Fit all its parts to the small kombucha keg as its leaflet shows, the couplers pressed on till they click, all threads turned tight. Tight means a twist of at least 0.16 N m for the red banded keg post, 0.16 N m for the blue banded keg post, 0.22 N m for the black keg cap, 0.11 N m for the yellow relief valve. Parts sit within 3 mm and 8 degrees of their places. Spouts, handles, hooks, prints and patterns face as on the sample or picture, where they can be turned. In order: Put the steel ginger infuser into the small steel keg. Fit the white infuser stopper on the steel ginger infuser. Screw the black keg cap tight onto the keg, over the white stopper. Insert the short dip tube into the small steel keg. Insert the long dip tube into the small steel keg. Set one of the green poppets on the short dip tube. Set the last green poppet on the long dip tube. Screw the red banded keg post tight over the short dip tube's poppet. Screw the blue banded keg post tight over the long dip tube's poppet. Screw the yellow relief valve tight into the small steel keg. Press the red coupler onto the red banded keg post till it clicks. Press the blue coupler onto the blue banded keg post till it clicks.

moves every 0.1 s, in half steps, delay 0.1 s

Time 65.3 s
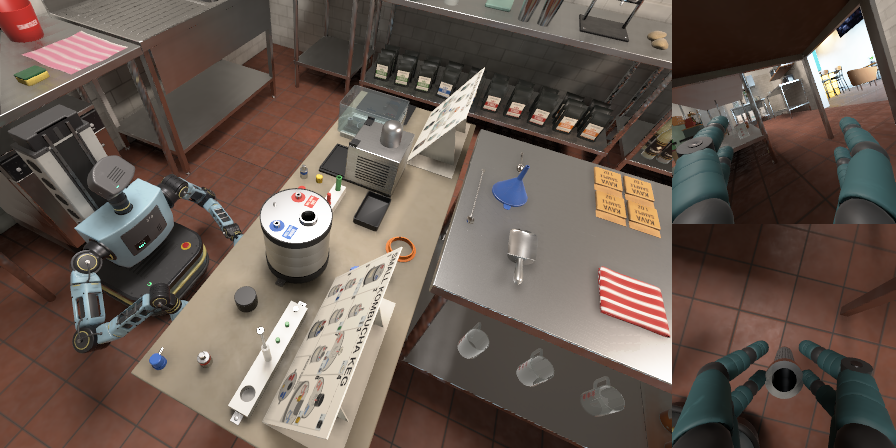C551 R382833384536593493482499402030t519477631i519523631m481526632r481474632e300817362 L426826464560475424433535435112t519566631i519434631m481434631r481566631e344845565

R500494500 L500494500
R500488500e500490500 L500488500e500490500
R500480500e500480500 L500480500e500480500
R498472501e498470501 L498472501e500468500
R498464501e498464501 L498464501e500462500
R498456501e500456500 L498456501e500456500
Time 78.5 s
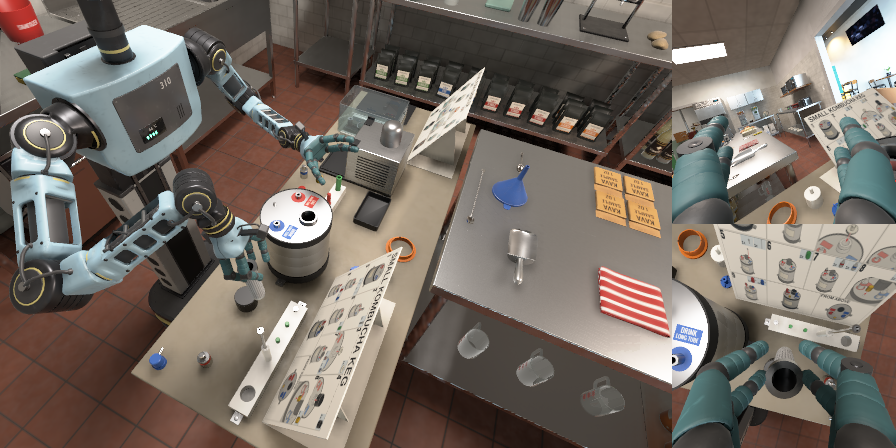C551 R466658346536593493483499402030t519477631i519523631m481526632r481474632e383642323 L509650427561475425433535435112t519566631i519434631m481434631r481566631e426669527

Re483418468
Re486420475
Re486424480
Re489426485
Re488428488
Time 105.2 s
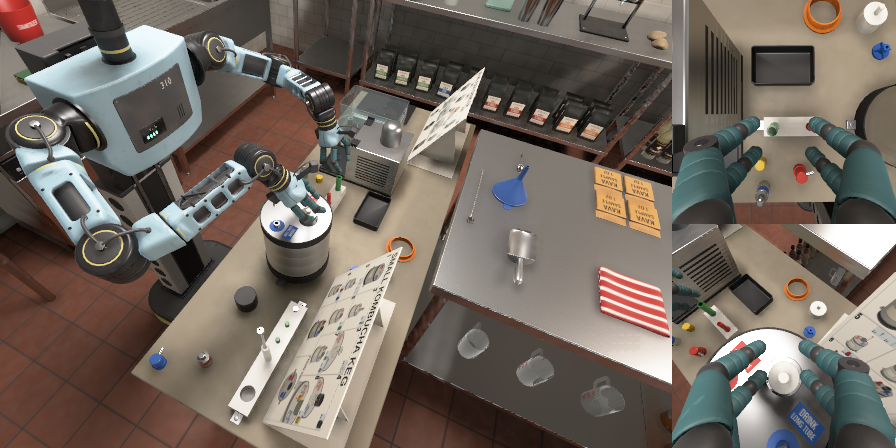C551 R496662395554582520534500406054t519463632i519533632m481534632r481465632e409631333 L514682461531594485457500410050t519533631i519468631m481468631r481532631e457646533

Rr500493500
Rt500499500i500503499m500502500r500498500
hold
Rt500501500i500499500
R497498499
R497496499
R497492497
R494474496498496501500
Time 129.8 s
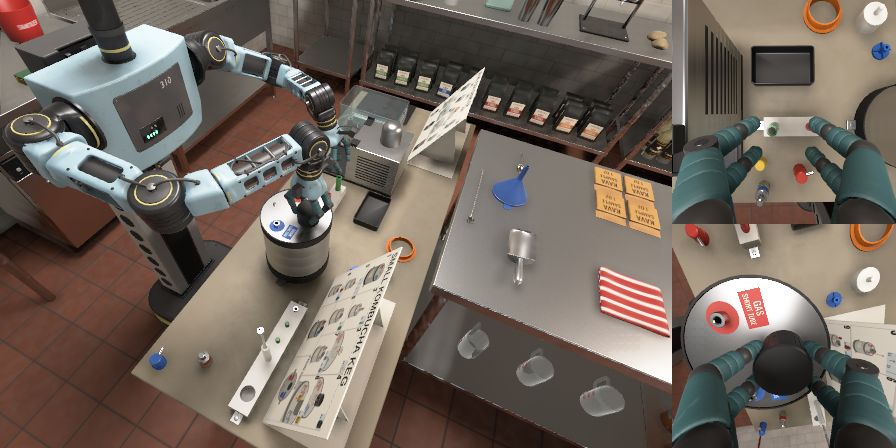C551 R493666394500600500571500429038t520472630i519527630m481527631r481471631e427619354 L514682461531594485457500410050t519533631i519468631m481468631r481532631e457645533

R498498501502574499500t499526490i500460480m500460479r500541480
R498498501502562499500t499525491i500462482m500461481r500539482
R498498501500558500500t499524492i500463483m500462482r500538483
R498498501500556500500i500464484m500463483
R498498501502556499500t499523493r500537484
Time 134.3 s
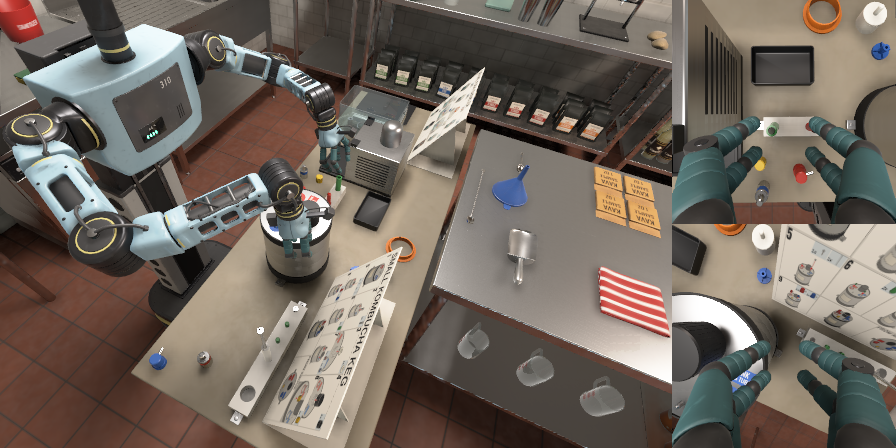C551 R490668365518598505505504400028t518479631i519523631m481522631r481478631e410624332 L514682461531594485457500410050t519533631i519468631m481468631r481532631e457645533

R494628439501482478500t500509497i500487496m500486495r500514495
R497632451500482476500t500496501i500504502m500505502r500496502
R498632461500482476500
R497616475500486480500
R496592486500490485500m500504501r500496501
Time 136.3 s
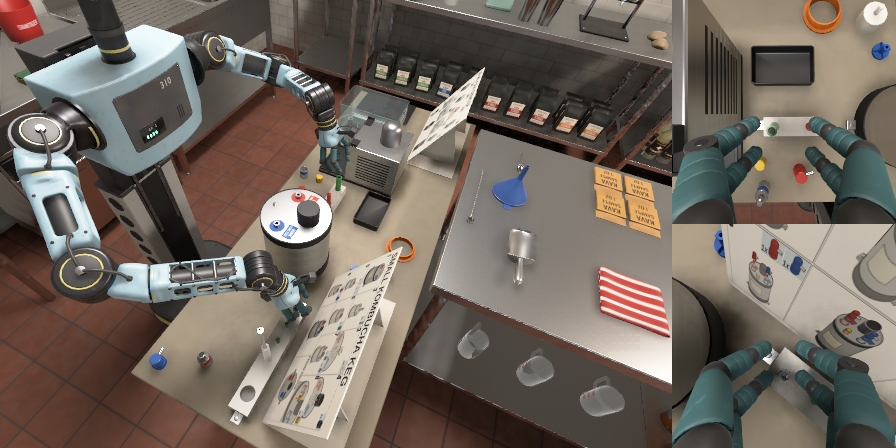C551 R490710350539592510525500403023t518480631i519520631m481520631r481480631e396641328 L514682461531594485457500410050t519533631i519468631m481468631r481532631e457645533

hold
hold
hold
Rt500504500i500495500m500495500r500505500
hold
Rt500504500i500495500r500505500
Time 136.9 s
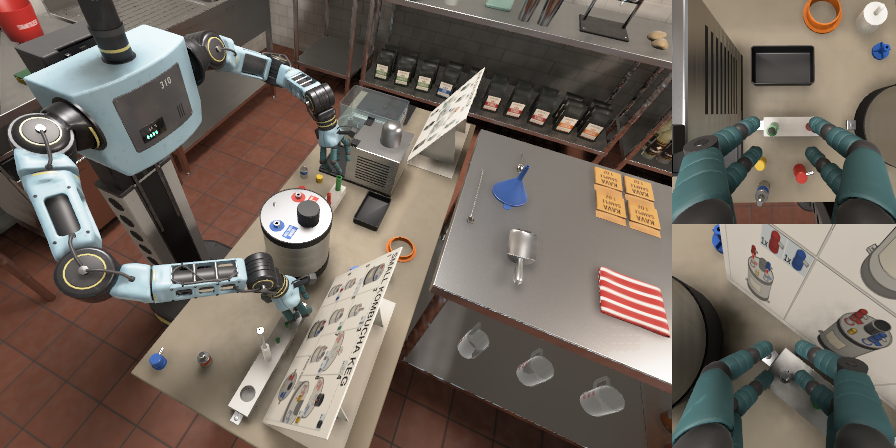C551 R490712350538592510525500403020t518482631i519518631m481518631r481482631e396642329 L514682461531594485457500410050t519533631i519468631m481468631r481532631e457645533

Rt500504500i500495500m500495500r500505500
Rt500504500i500495500m500495500r500505500
Rt500504500i500495500m500495500r500505500
Rt500504500i500495500m500501500r500500499
Rt500504500i500495500m500501499r500500499
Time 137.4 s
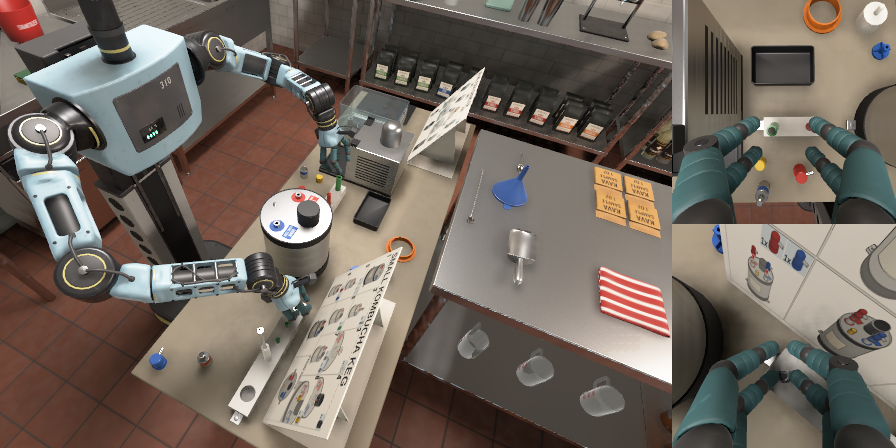C551 R490712350538592510525500403007t518488631i519511631m481514632r481487632e396642329 L514682461531594485457500410050t519533631i519468631m481468631r481532631e457645533

Rt500504500i500495500
Rt500504500i500495500
Rt500504500
Rt500501500i500498499m500498500r500502500
Rt500503498i500493497m500493498r500507498
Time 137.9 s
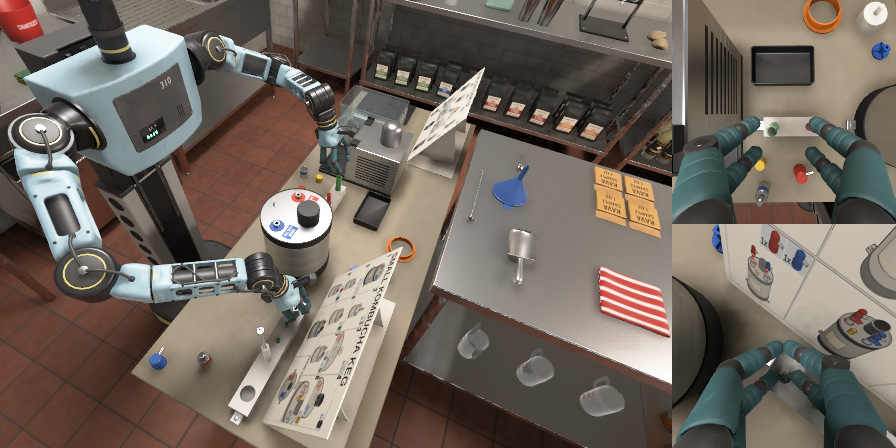C551 R490712350538592510525500403000t518493631i519506632m481515631r481486631e396642329 L514682461531594485457500410050t519533631i519468631m481468631r481532631e457645533

Rt500502498i500495497m500495498r500505498
Rt500503498i500494497m500495498r500505498
Rt500503499i500495498
Rm500495499
hold
hold
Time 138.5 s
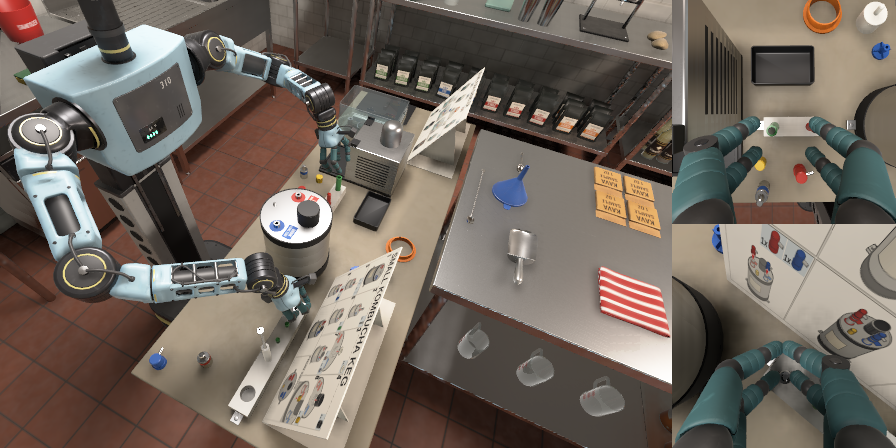C551 R490712350538592510525500403000t518493631i519505631m481514631r481488630e396642329 L514682461531594485457500410050t519533631i519468631m481468631r481532631e457645533

hold
hold
R498474501
R496446502
R496414506t500502499
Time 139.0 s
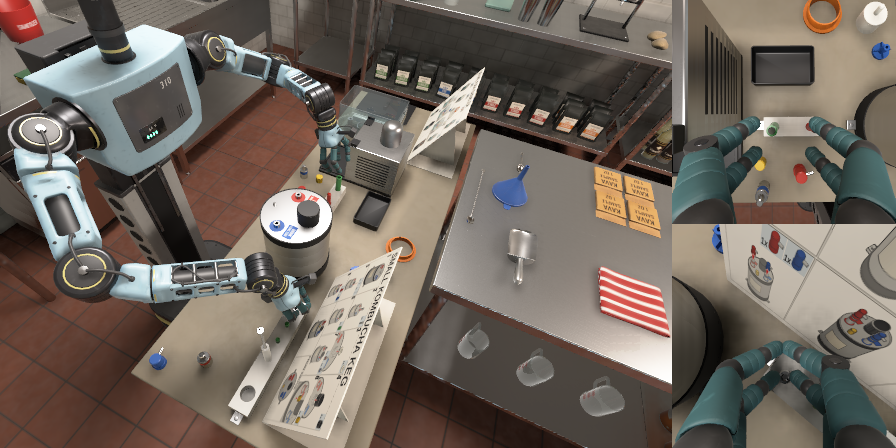C551 R490711350538592510525500403000t518493631i519505631m481514631r481488630e396642328 L514682461531594485457500410050t519533631i519468631m481468631r481532631e457645533

R496396515
R497378528i500496498e506456484
R498368543e515450489
R497366554
R495366566
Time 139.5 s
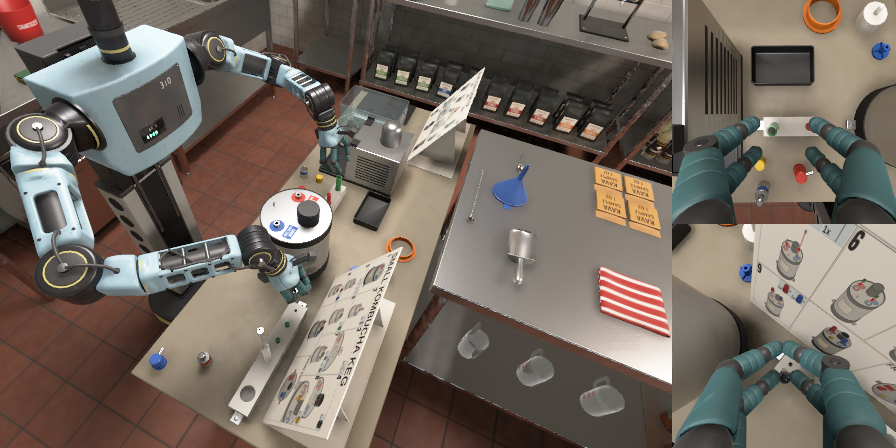C551 R490689354539592510525500403000t518492631i519505631m481514631r481488630e395634325 L514682461531594485457500410050t519533631i519468631m481468631r481532631e457645533

R495370575
R495374584
R495382593
R494392602
R495404613e563456541
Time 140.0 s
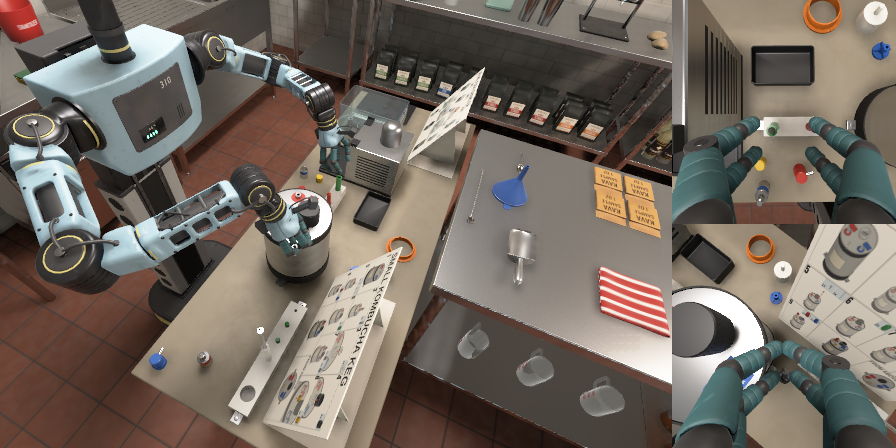C551 R489662370539592510525500403000t518492631i519505631m481514631r481488630e403625326 L514682461531594485457500410050t519533631i519468631m481468631r481532631e457645533

R493418622e568456552
R493440633t500502499e571462564
R493464638
R493502638
R494534626
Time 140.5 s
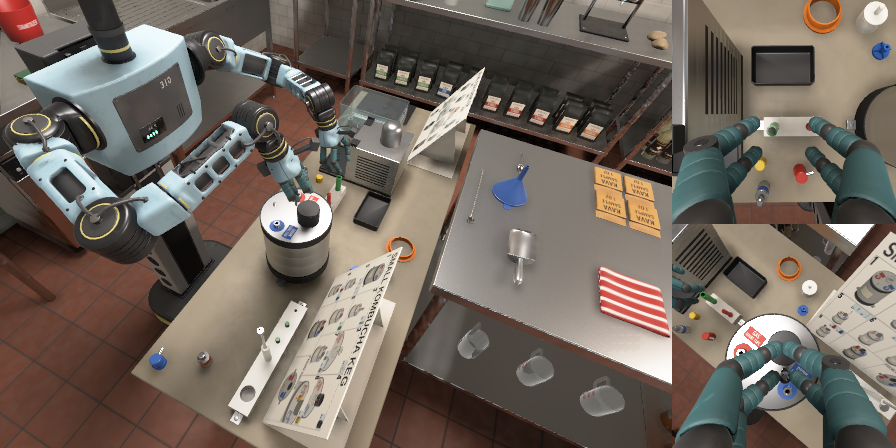C551 R488646396538592509525500403000t518492631i519505631m481514631r481488630e417617338 L514682461531594485457500410050t519533631i519468631m481468631r481532631e457645533

R495560593
R495564555
R495550522
R494530507t500502499
Ri500497498
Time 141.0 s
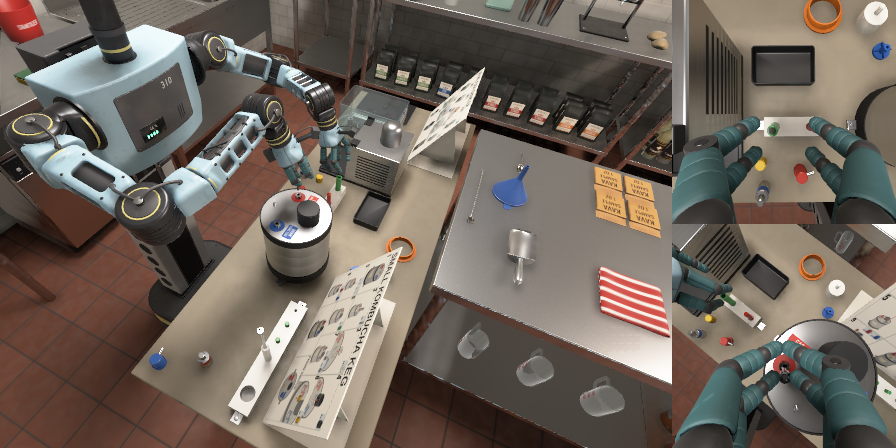C551 R488656415538592510525500403000t518492630i519505631m481514631r481488630e424621348 L514682461531594485457500410050t519533631i519468631m481468631r481532631e457645533

hold
hold
hold
hold
hold
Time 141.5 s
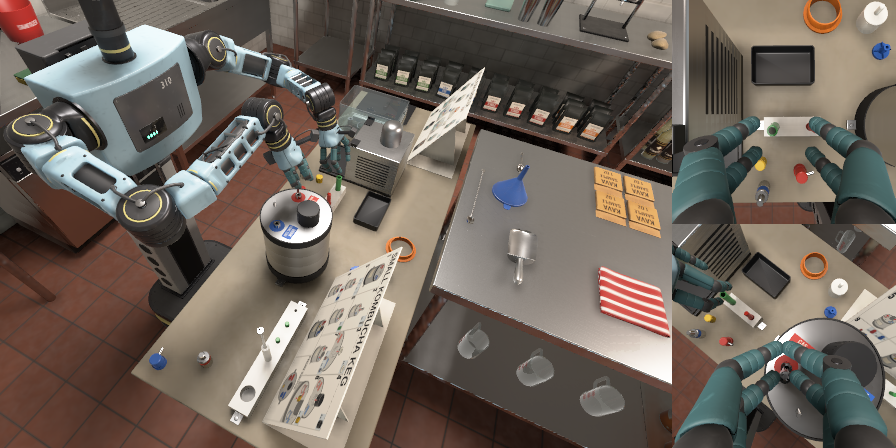C551 R488657415538592510525500403000t518492630i519505630m481514631r481488630e424622348 L514682461531594485457500410050t519533631i519468631m481468631r481532631e457645533

hold
R497498497
hold
R497500497
R497500497
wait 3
R497500499
R498504496
R498510496
R498512496
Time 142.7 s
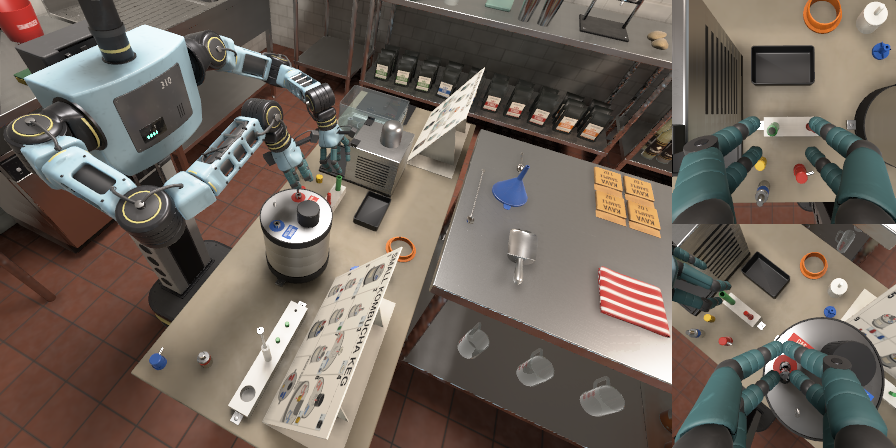C551 R488657415538592510525500403000t518492630i519505630m481514631r481488630e423622348 L514682461531594485457500410050t519533631i519468631m481468631r481532631e457645533

R498512496
R497512499
R497514499e500498500
R497514499
R497512499
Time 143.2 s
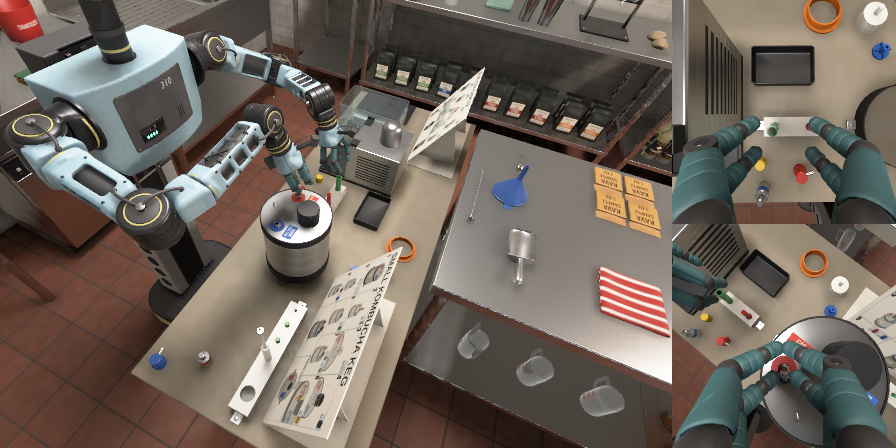C551 R488660415538592510525500403000t518492630i519505630m481514631r481488630e423623347 L514682461531594485457500410050t519533631i519468631m481468631r481532631e457645533

R497512499
R496512500
R496514500
R496514500
R497514499
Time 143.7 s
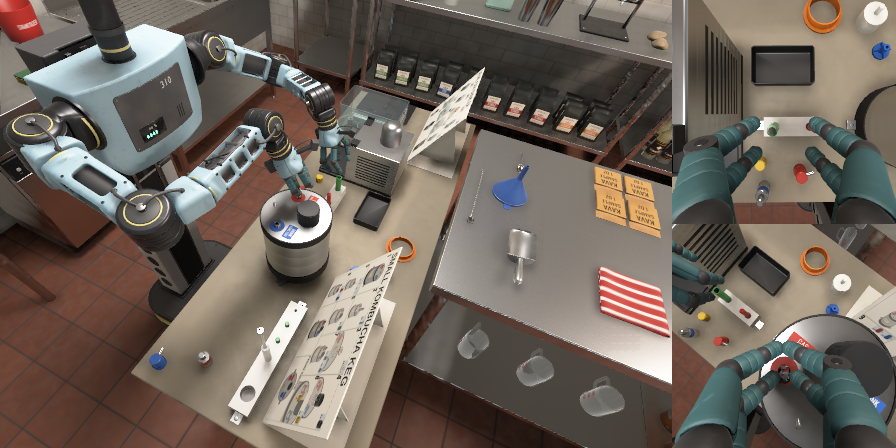C551 R488663415538592510525500403000t518492630i519505630m481514631r481488630e423624347 L514682461531594485457500410050t519533631i519468631m481468631r481532631e457645533

R497512499
R497512499
R497510499
hold
hold
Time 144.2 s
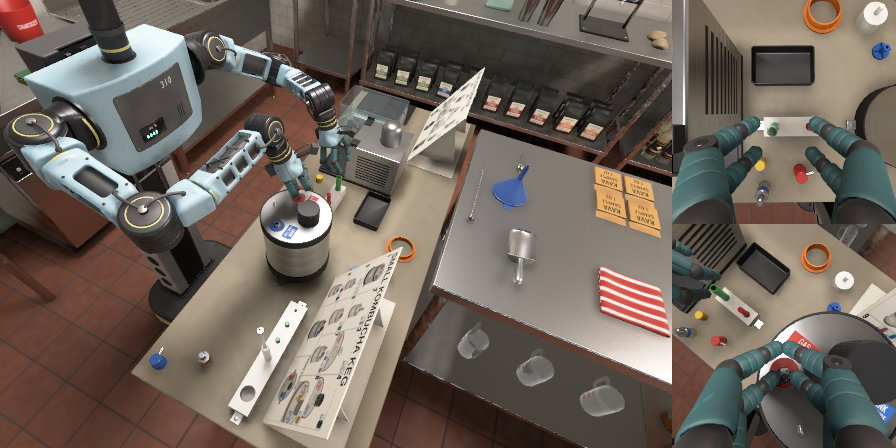C551 R488666415538592510525500403000t518492630i519505630m481514631r481488630e422626347 L514682461531594485457500410050t519533631i519468631m481468631r481532631e457645533

hold
Rt500500499i500498499m500496499r500503499
Rt500494500i500506500m500501499r500498500
Rt500488501i500514501m500506500r500493501
Rt500487501i500516501m500507500r500491501
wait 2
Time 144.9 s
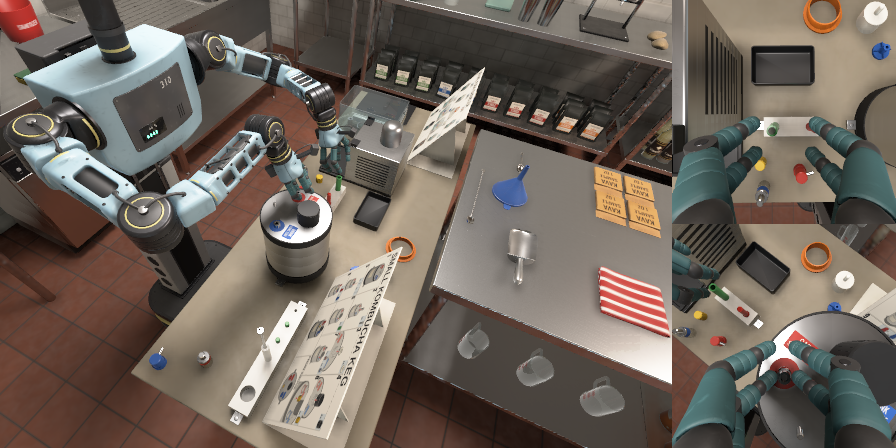C551 R488667415538592510525500403017t518482631i519515631m481518631r481483631e422626347 L514682461531594485457500410050t519533631i519468631m481468631r481532631e457645533

Rt500499500r500498500
hold
Rt500501500i500499500
Ri500499500
R497498499
R497496499
R495482498
R493458494
R483444473500504500500
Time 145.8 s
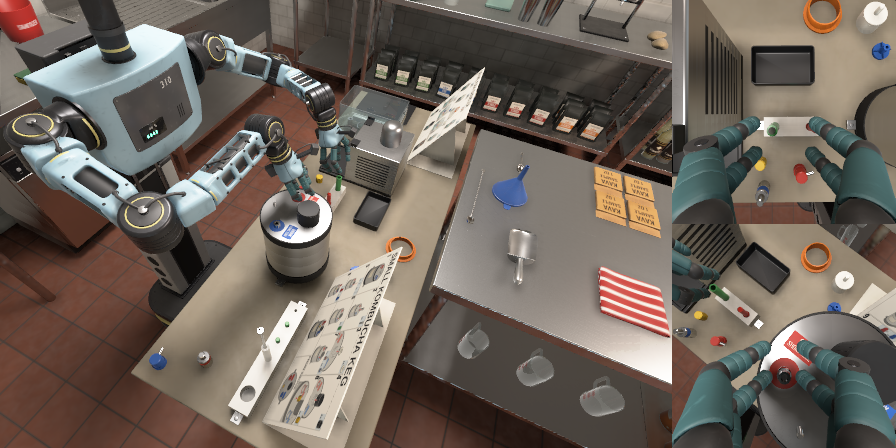C551 R488666415538592510525500403025t518479631i519521631m481521631r481479631e422625347 L514682461531594485457500410050t519533631i519468631m481468631r481532631e457645533

R466444436499506498500
R452462401499510498500
R447478377501510497500e422494408
R451492366501512497500e409494408
R458500361499512498500e405496418
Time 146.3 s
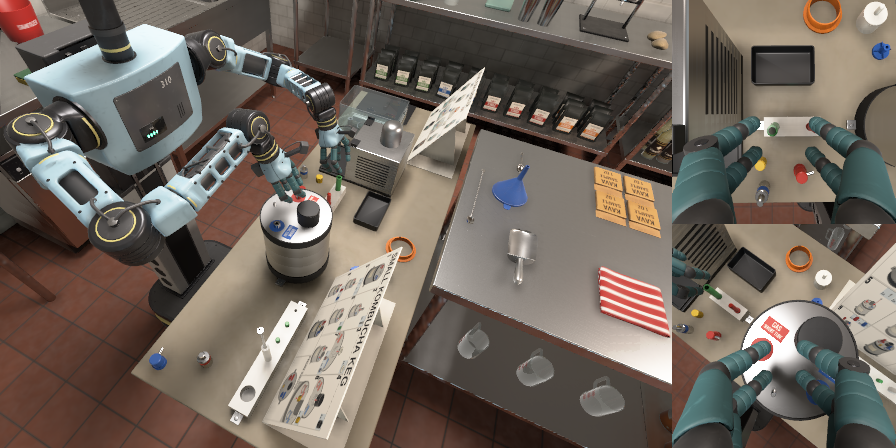C551 R482657401540591508521500402025t518479631i519521631m481521631r481479631e415623336 L514682461531594485456500410050t519533631i519468631m481468631r481532631e457645533

R464502360499512498500
R470502360499512498500
R476502359499512498500
R480502357499512498500
R486500356499512498500
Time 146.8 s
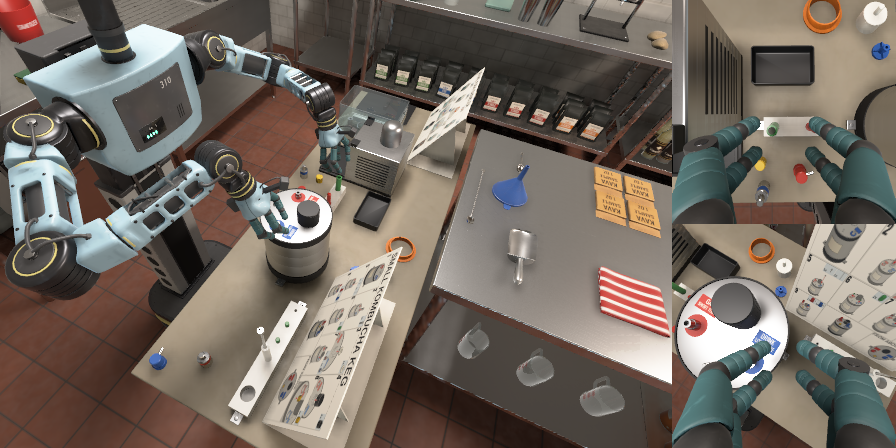C551 R475657371543590505513500401025t518479631i519521631m481521631r481479631e393623320 L514682461531594485456500410050t519533631i519468631m481468631r481532631e457645533

R489500357499510498500
R494500359500510496500e434486482
R499502359500512496500
R503506360500512496500
R506514361498512496500
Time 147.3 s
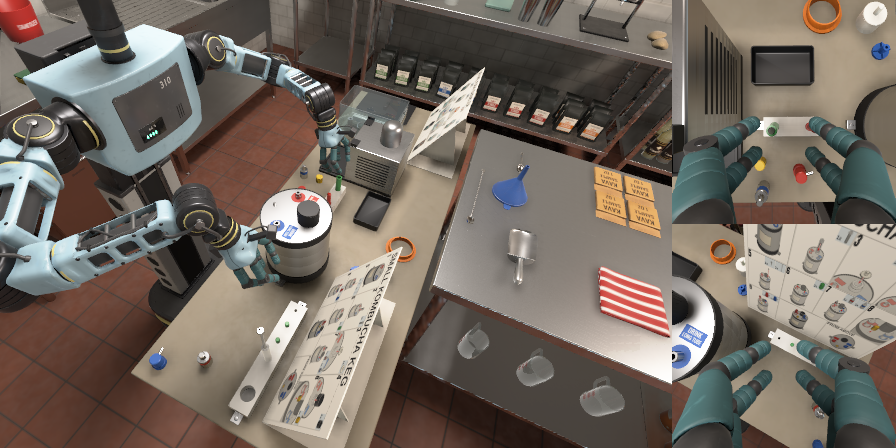C551 R473657340545589502505500400025t518479631i519521631m481521631r481479631e376621315 L514682461531594485456500410050t519533631i519468631m481468631r481532631e457645533

R507528382498510496500
R505540416498508496500
R503542454499506498500
R502530479
hold
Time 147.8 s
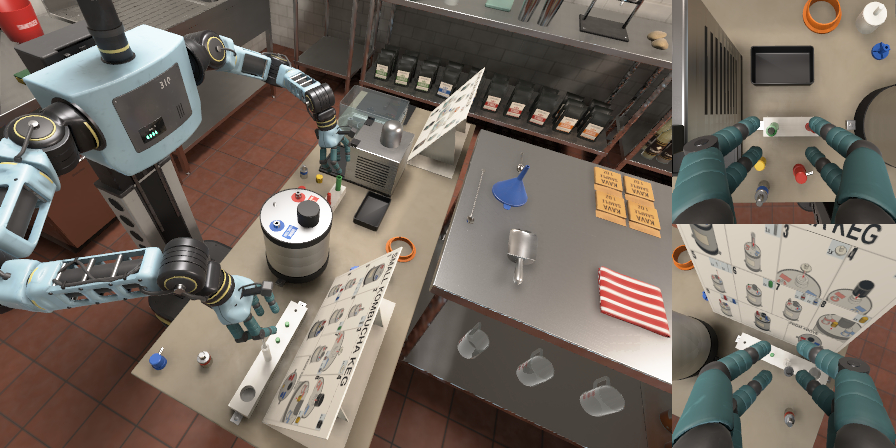C551 R475664317547588500498501400025t518479631i519521631m481521631r481479631e372622315 L514682461531594485457500410050t519533631i519468631m481468631r481532631e457645533

hold
R499500503
hold
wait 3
R498498505
hold
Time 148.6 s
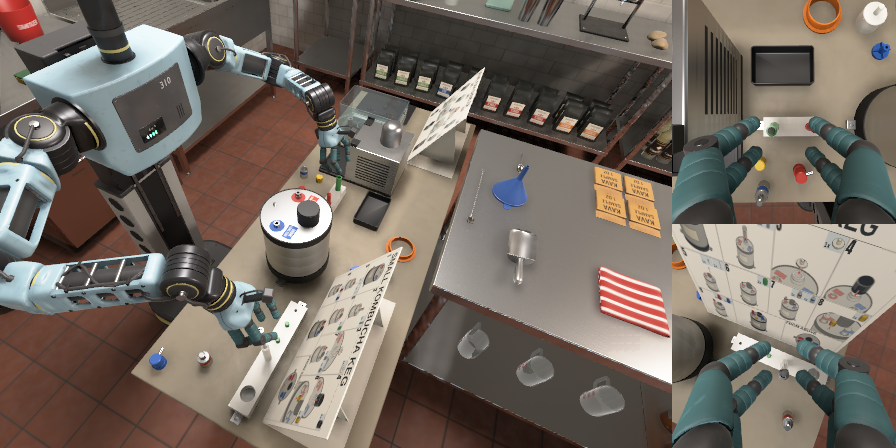C551 R475665316547588499497500400025t518479631i519521631m481521631r481479631e373623315 L514682461531594485457500410050t519533631i519468631m481468631r481532631e457645533

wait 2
R498500501
hold
R498502501
R498510501
R496520500
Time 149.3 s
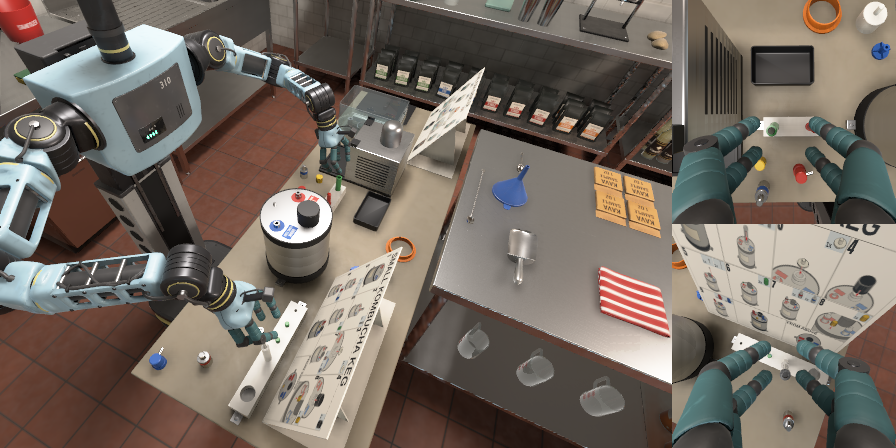C551 R475665317547588499497500400025t518479631i519521631m481521631r481479631e373623315 L514682461531594485457500410050t519533631i519468631m481468631r481532631e457645533

R496522500
R497520499
R498512501
hold
hold
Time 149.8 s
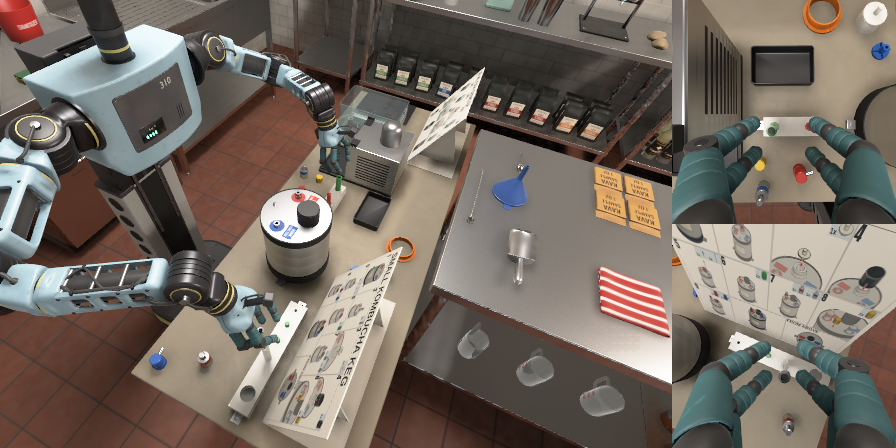C551 R475670317547588499497500400025t518479631i519521631m481521631r481479631e372624315 L514682461531594485457500410050t519533631i519468631m481468631r481532631e457645533

hold
Rt500505500i500495500m500495500r500506500
hold
Rt500505500i500494500m500495500r500506500
Rt500505500i500494500m500495500r500506500
Rt500505500i500495500m500495500r500506500
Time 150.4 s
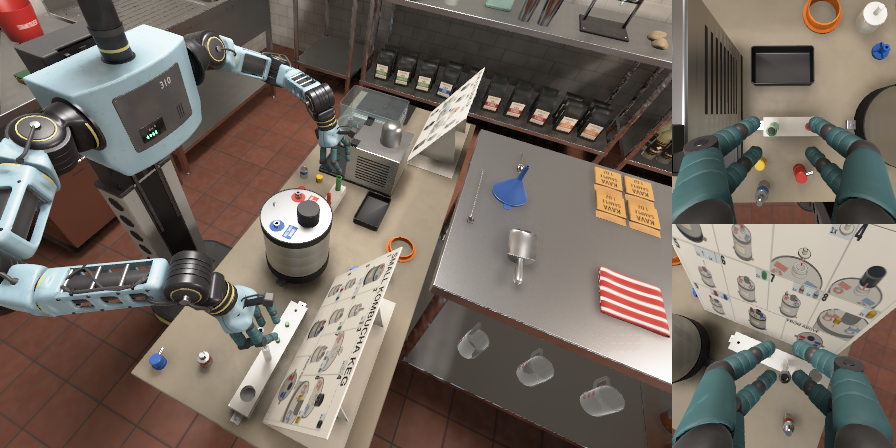C551 R475670317547588499497500400015t518484631i519516631m481516631r481484631e372624315 L514682461531594485457500410050t519533631i519468631m481468631r481532631e457645533

Rt500505500i500495500m500495500r500506500
Rt500505500i500494500m500499500r500501500
Rt500505500i500495500m500500499
Rt500505500i500494500
Rt500505500i500495500r500501499
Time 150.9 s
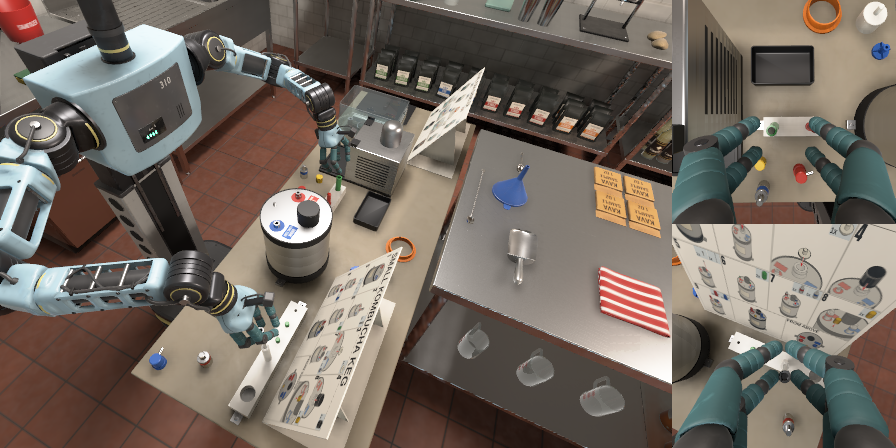C551 R475670317547588499497500400000t518492631i519508631m481514631r481487632e372624315 L514682461531594485457500410050t519533631i519468631m481468631r481532631e457645533

Rt500502499i500496498m500494499r500507498
Rt500504497i500492495m500489496r500512495
Rt500501498i500496497m500494498r500507497
Rt500501499r500506498
hold
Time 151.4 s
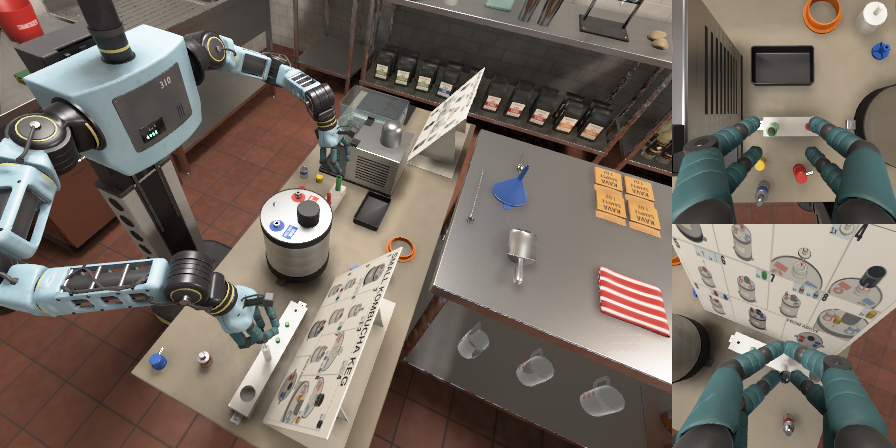C551 R475670317547588499497500400000t518493630i519506630m481514631r481489631e372624315 L514682461531594485457500410050t519533631i519468631m481468631r481532631e457645533

hold
R498492501
R498480501
R500460500
R500440500
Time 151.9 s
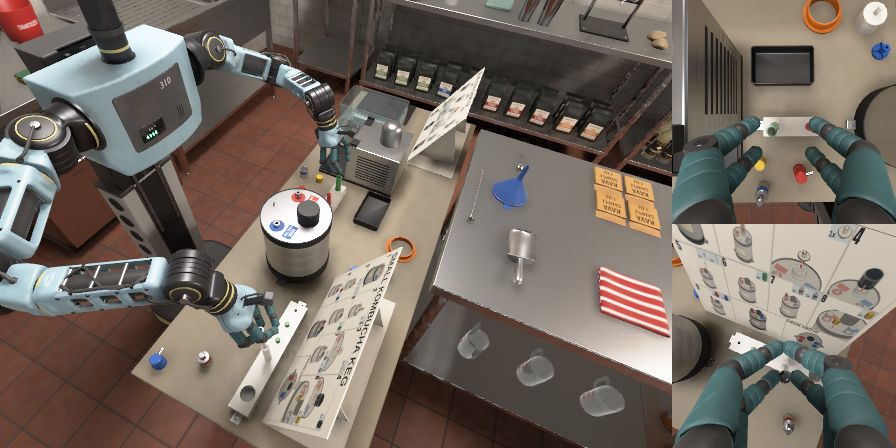C551 R475668317547588499497500400000t518493630i519506630m481514631r481488631e372624315 L514682461531594485457500410050t519533631i519468631m481468631r481532631e457645533

R501418502
R499402503e513472499
R500392504e517464499
R499388507
R499386516
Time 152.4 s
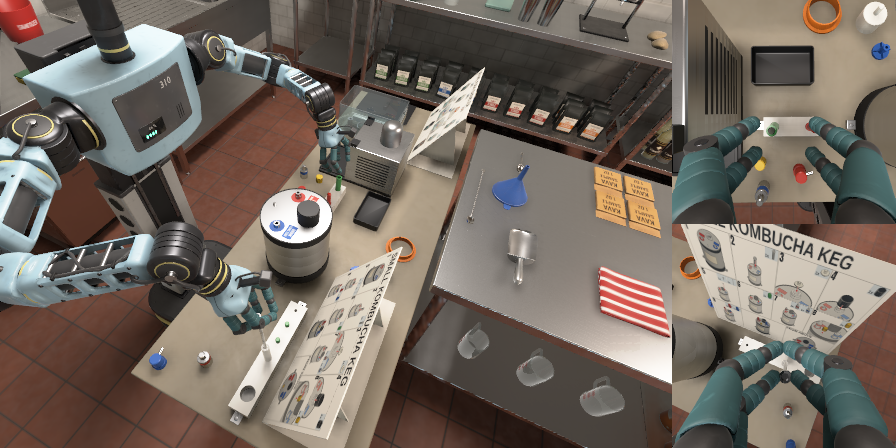C551 R475649317547588499497500400000t518493630i519506630m481514631r481488631e374619315 L514682461531594485457500410050t519533631i519468631m481468631r481532631e457645533

R497386528
R500388547
R499390564500498500500
R501400592
R500414615500496500500
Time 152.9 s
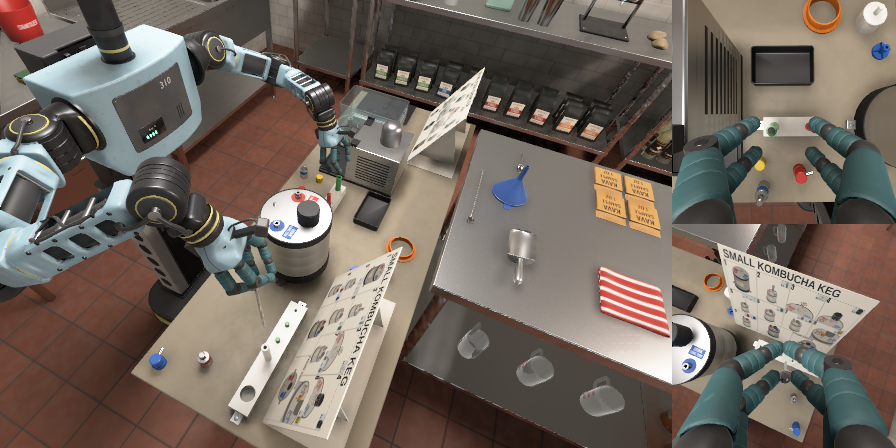C551 R475625325547588499498500400000t518493630i519506630m481514631r481488631e380612315 L514682461531594485457500410050t519533631i519468631m481468631r481532631e457645533

R500438639500496500500e553466519
R499456655500494500500
R499476664500494500500
R499490664500494500500
R498498653502494499500
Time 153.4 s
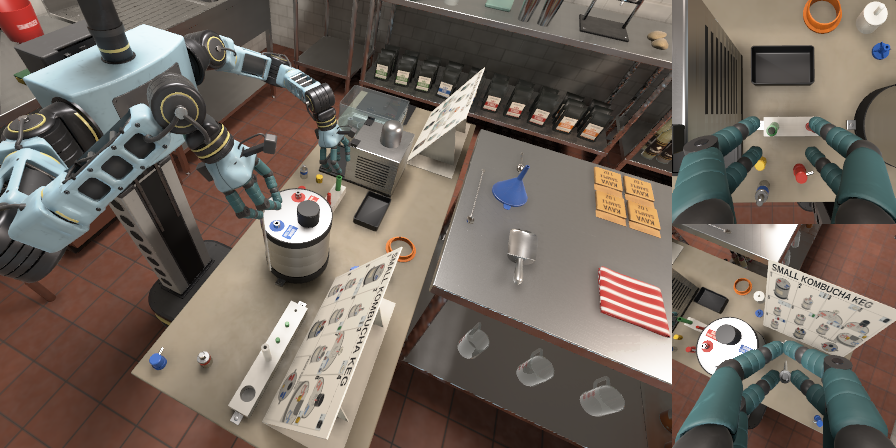C551 R476614356547588500501499400000t518493630i519506630m481514631r481488631e392605320 L514682461531594485457500410050t519533631i519468631m481468631r481532631e457645533

R499500640
R498500615502496499500
R497500594
R497502565
R497502546502498499500e519490518
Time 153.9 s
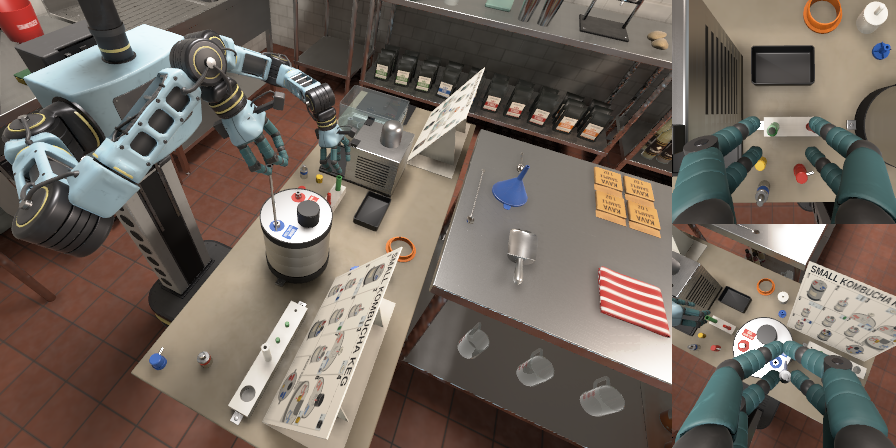C551 R476614383547588501503499400000t518493630i519506630m481514631r481488631e406601329 L514682461531594485457500410050t519533631i519468631m481468631r481532631e457645533

R497502526
R496502515
R496502506500498500500
hold
hold
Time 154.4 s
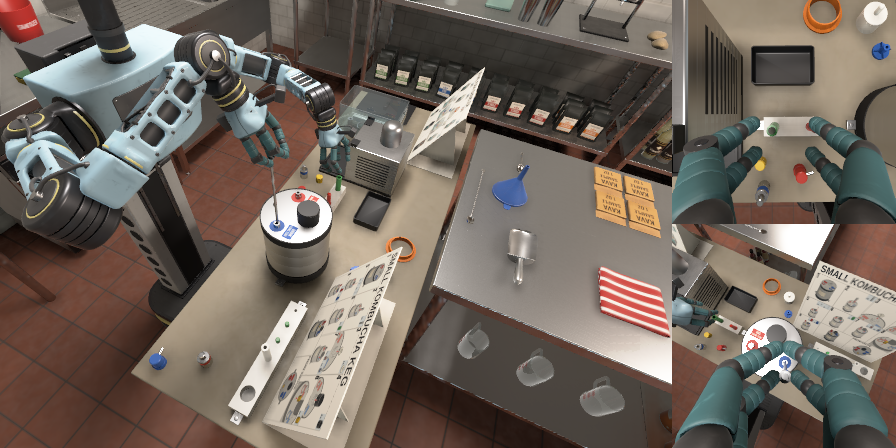C551 R476615388547588502504500400000t518493630i519506630m481514631r481488631e409600331 L514682461531594485457500410050t519533631i519468631m481468631r481532631e457645533

hold
hold
hold
R497500497
hold
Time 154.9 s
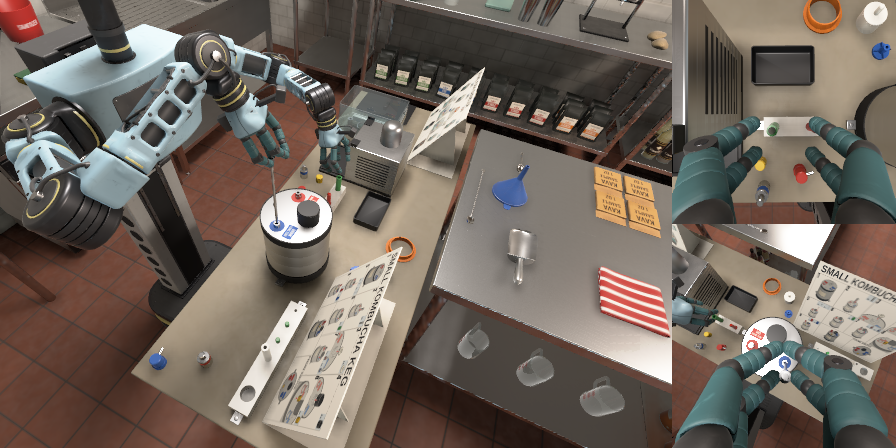C551 R476615388547588502505500400000t518493630i519506630m481514631r481488631e409600331 L514682461531594485457500410050t519533631i519468631m481468631r481532631e457645533

hold
R495498498
hold
hold
R497498499
